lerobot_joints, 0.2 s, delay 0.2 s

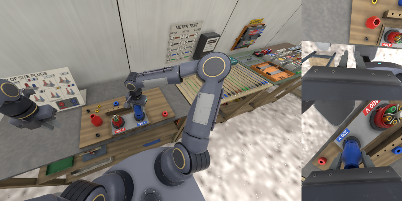R joints 7 34 45 105 -43 70 -84, 408 -71 143, 0 0 -100, 61 79 0, 54. L joints -28 0 -32 102 -21 78 1, 367 318 249, 1 0 -100, 1 -100 0, 21. Torso joints 530. Base. Camera 43 -25 677, 58 -21 -78, -34 -94 0
{"right_j1.pos": 7.2, "right_j2.pos": 34.4, "right_j3.pos": 45.2, "right_j4.pos": 104.9, "right_j5.pos": -43.4, "right_j6.pos": 69.7, "right_j7.pos": -84.1, "right_grip.pos": 49, "left_j1.pos": -28.1, "left_j2.pos": -0.2, "left_j3.pos": -32.2, "left_j4.pos": 101.6, "left_j5.pos": -20.7, "left_j6.pos": 77.5, "left_j7.pos": 0.7, "left_grip.pos": 19, "t1.pos": 530.0, "forward.pos": 0.0, "left.pos": 0.0, "turn_left.pos": 0.0}

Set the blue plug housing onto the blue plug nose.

{"right_j1.pos": 6.9, "right_j2.pos": 34.3, "right_j3.pos": 44.2, "right_j4.pos": 105.3, "right_j5.pos": -43.1, "right_j6.pos": 68.5, "right_j7.pos": -80.5, "right_grip.pos": 40, "left_j1.pos": -28.1, "left_j2.pos": -0.2, "left_j3.pos": -32.2, "left_j4.pos": 101.5, "left_j5.pos": -20.6, "left_j6.pos": 77.5, "left_j7.pos": 0.6, "left_grip.pos": 19, "t1.pos": 529.9, "forward.pos": -0.1, "left.pos": -0.1, "turn_left.pos": 0.0}
